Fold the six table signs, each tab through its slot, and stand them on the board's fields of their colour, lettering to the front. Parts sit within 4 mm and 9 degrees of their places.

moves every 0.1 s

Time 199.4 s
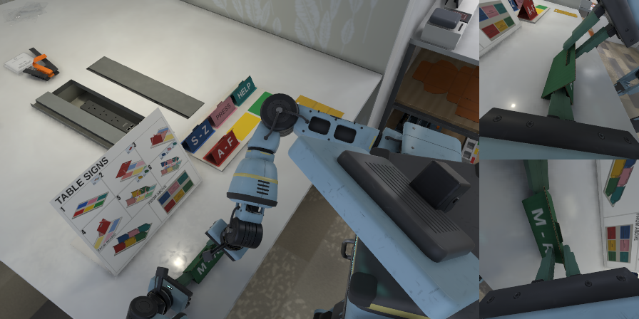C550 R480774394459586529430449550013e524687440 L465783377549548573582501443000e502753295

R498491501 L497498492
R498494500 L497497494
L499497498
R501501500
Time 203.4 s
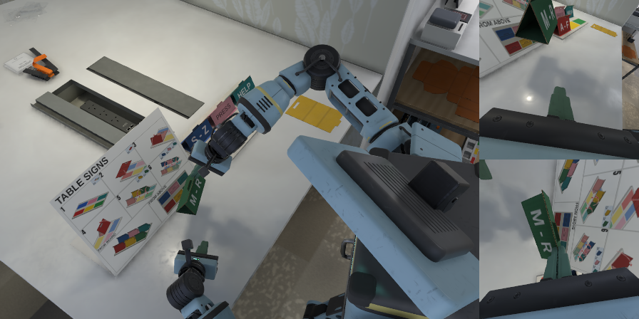C550 R465748438450586509415449514001e553675474 L473775396514550585599500483000e515765293

L500500500 B499491493
B499487491
B498483488
B498480485
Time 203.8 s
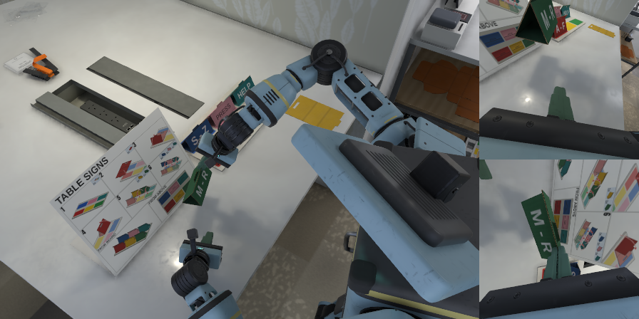C550 R470748448450586511416449517001e559675479 L477775406517550585598500480000e516765300

B498477483
B497474481
B497471478
B496468476
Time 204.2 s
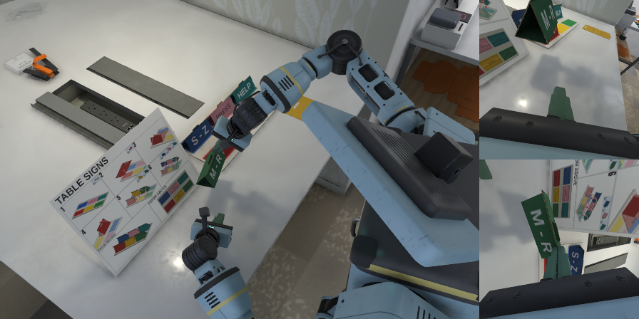C550 R480748462451586513417449521001e571675490 L484775420521550584597500475000e518765314

B496466475
B496464474
B496463473
B496462472
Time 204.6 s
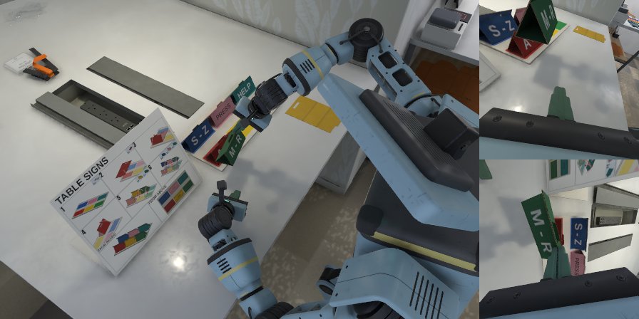C550 R498748487452586517419449529001e589675505 L498775445529550582594500466000e522765334

B496462472
B496462472
B496462472
B496463472
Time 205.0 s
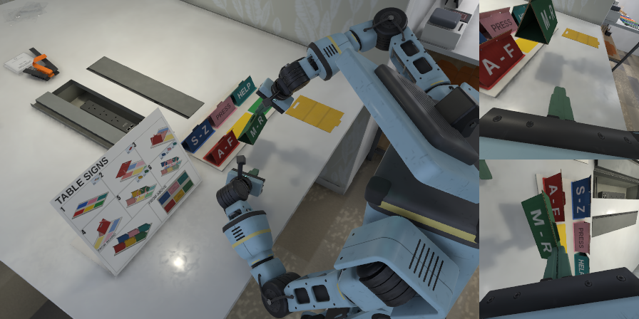C550 R517748509454586522422449535001e609675519 L514775467536550579591500459000e528765354

B495464473
B496465474
B496467476
B497469478
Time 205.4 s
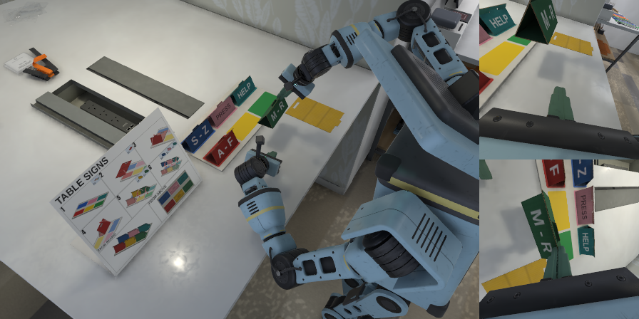C550 R537748527456586525425449541001e629675530 L530775485542550576588500452000e535765372

B497471479
B497474481
B498477483
B498481486
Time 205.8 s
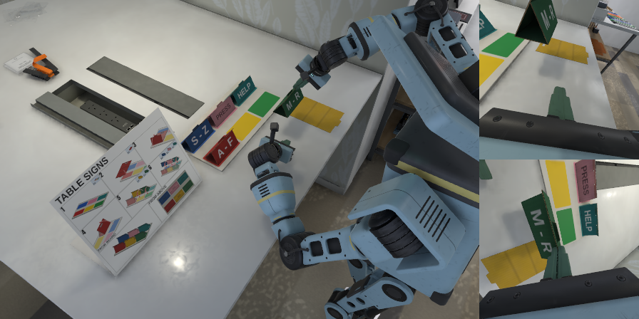C550 R551748540457586527427449545001e645675538 L542775498546550573585501447000e542765385

B498485488
B499488491
B500492494
B500496497
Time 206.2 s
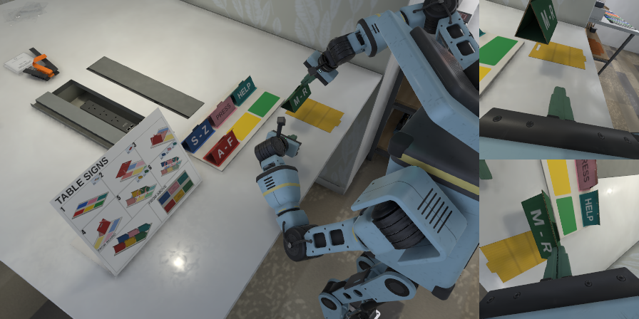C550 R558748545458586528428449547001e652675541 L548775503548550572583501445000e545765392

hold
hold
hold
hold
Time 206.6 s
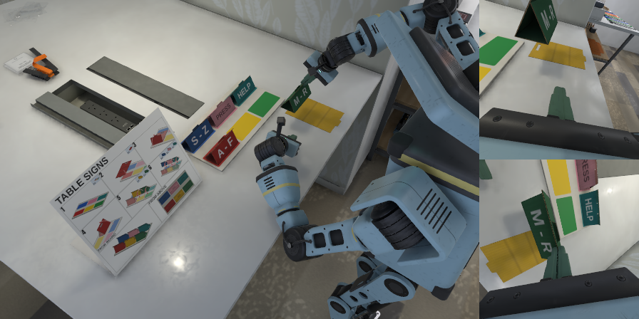C550 R557748544458586529428449547001e653675541 L548775503548550572583500445000e545765392

hold
R489503507
R476506514
R468508520
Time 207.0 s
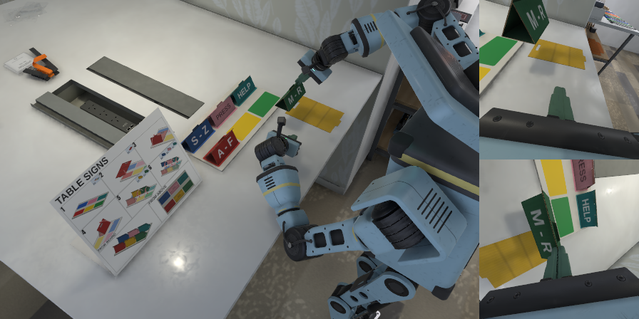C550 R553750547458586528428449547001e648677540 L548775503548550572583501445000e545765392

R464509523500499500500
R463511524e465515490
R464515523
R468523520
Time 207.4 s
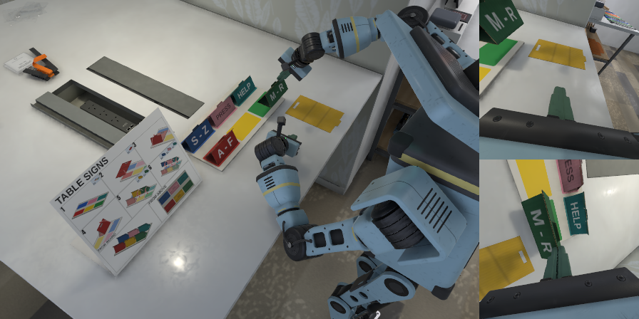C550 R535756559458586528427449547001e634684536 L548774503548550572583501445000e545765392

R475532516
R485532510
R493527505501499500500
R498520502
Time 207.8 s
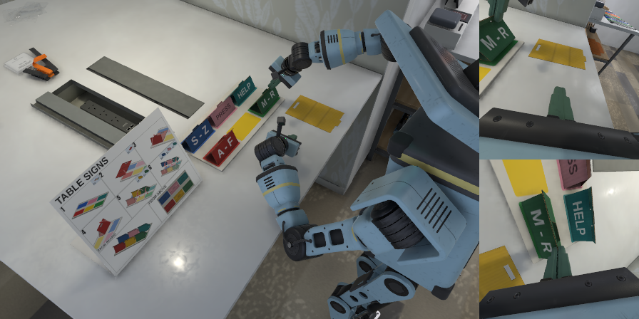C550 R529767562458586528427449546000e624695532 L548775503548550572583500445000e545765392

R500514500500500500534
hold
R500503500
hold
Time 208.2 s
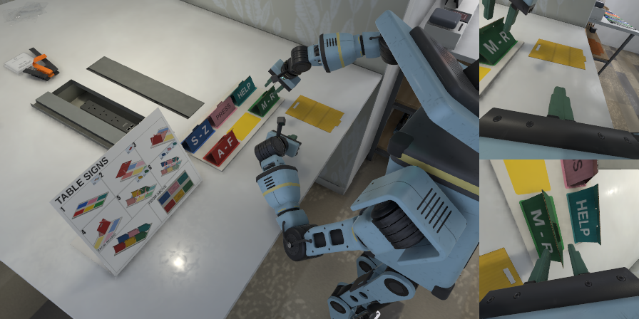C550 R529771562458586528427449546034e624697532 L548775503548550572583500445000e545765392

R500500500
hold
hold
hold
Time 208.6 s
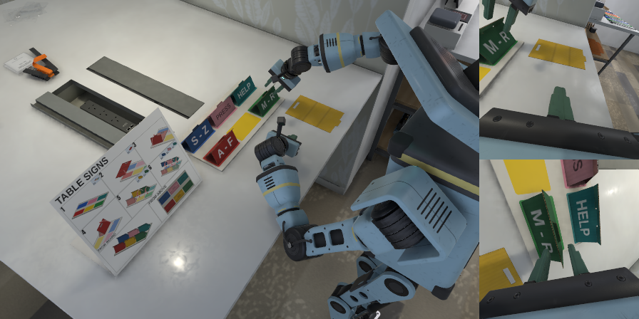C550 R529771562458586528427449546034e624697532 L548775503548550572583500445000e545765392

hold
hold
R501499501
hold
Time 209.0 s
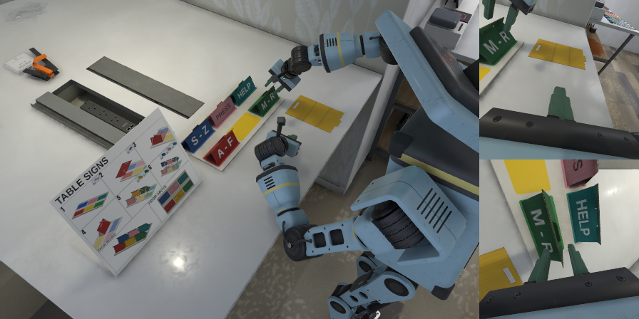C550 R529771563458586528427449546034e624697532 L548775503548550572583500445000e545765392

hold
hold
hold
hold
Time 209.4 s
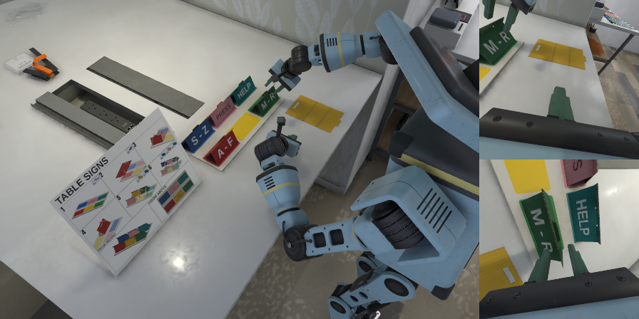C550 R529771563458586528427449546034e624697532 L548775503548550572583500445000e545765392

hold
hold
hold
hold
